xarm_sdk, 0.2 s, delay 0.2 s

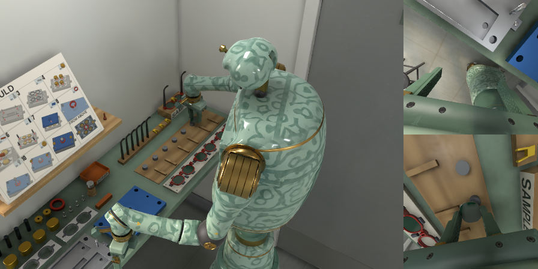R 370 -558 869, -4 -11 -99, 91 -42 1, 38. L 387 263 910, 0 0 -100, 0 -100 0, 110. Base. Camera -93 1138 2321, 18 -73 -66, -97 -26 1
right.set_servo_cartesian([370.0, -558.1, 868.6, 179.4, 6.5, 64.9])
right.set_gripper_position(295)
left.set_servo_cartesian([387.0, 263.3, 909.9, 180.0, 0.1, 0.0])
left.set_gripper_position(850)
base.move(0.0, 0.0, 0.0)

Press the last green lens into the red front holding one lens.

right.set_servo_cartesian([273.6, -567.3, 872.7, 179.6, 6.2, 68.2])
right.set_gripper_position(243)
left.set_servo_cartesian([386.5, 263.3, 910.2, 180.0, 0.1, 0.0])
base.move(0.0, -0.1, 0.0)
